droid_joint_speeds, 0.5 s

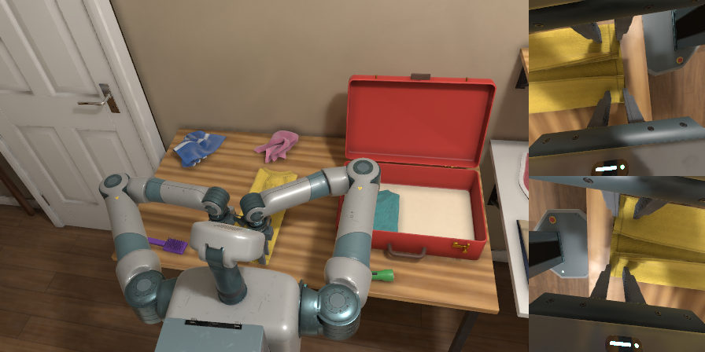R joints 93 13 -92 128 91 -88 34, 382 16 779, 0 0 -100, 99 -15 0, 27. L joints 89 37 -88 138 91 -92 4, 400 138 780, 0 1 -100, -99 13 1, 28. Torso joints 521. Base. Camera -439 -251 2050, 67 18 -72, 14 -98 -11

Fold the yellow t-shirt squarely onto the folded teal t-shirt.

[-0.01, 0.00, 0.00, -0.01, 0.00, 0.00, -0.01, 0.79, -0.01, 0.00, -0.01, -0.01, -0.02, 0.00, -0.01, 0.78, -0.001, 0.000, 0.000, 0.000]
